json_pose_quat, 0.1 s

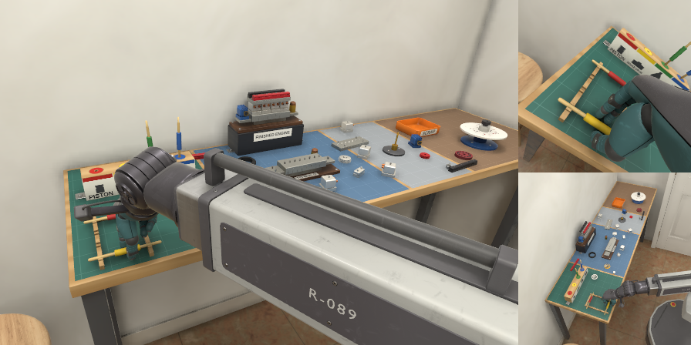R 522 404 21, -3 8 -100, 96 27 -1, 19, tips 15 30 122, 24 65 123, 6 65 123, -8 31 79, -18 32 70. Base. Camera -29 282 475, 86 -18 -48, -18 -98 4
{"arm": {"position": [0.522, 0.404, 0.021], "rotation": [0.037, -0.602, -0.797, -0.022], "gripper": 0.019, "thumb": [0.015, 0.030, 0.122], "index": [0.024, 0.065, 0.123], "middle": [0.006, 0.065, 0.123], "ring": [-0.008, 0.031, 0.079], "little": [-0.018, 0.032, 0.070]}, "base": [0.000, 0.000, 0.000]}

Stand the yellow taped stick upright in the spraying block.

{"arm": {"position": [0.522, 0.404, 0.020], "gripper": 0.020, "index": [0.024, 0.064, 0.123], "ring": [-0.008, 0.031, 0.078], "little": [-0.018, 0.033, 0.071]}}
